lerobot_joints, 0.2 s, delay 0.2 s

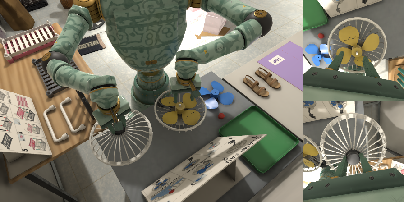R joints 86 27 -69 79 123 -130 65, 563 -169 248, 0 0 -100, 50 -87 0, 36. L joints 99 30 -99 107 120 -99 106, 442 103 196, -1 1 -100, -3 -100 -1, 58. Torso joints 324. Base. Camera 948 -55 875, -61 3 -79, 13 99 -7
{"right_j1.pos": 85.9, "right_j2.pos": 27.1, "right_j3.pos": -68.5, "right_j4.pos": 79.1, "right_j5.pos": 123.3, "right_j6.pos": -130.2, "right_j7.pos": 65.5, "right_grip.pos": 33, "left_j1.pos": 99.1, "left_j2.pos": 29.8, "left_j3.pos": -99.1, "left_j4.pos": 106.9, "left_j5.pos": 119.9, "left_j6.pos": -99.2, "left_j7.pos": 105.6, "left_grip.pos": 53, "t1.pos": 324.0, "forward.pos": 0.0, "left.pos": 0.0, "turn_left.pos": 0.0}

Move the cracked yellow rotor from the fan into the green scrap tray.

{"right_j1.pos": 85.9, "right_j2.pos": 27.1, "right_j3.pos": -68.5, "right_j4.pos": 79.1, "right_j5.pos": 123.3, "right_j6.pos": -130.2, "right_j7.pos": 65.5, "right_grip.pos": 24, "left_j1.pos": 99.0, "left_j2.pos": 27.8, "left_j3.pos": -99.0, "left_j4.pos": 105.9, "left_j5.pos": 119.6, "left_j6.pos": -98.6, "left_j7.pos": 106.4, "left_grip.pos": 53, "t1.pos": 324.1, "forward.pos": -0.2, "left.pos": 0.1, "turn_left.pos": 0.0}
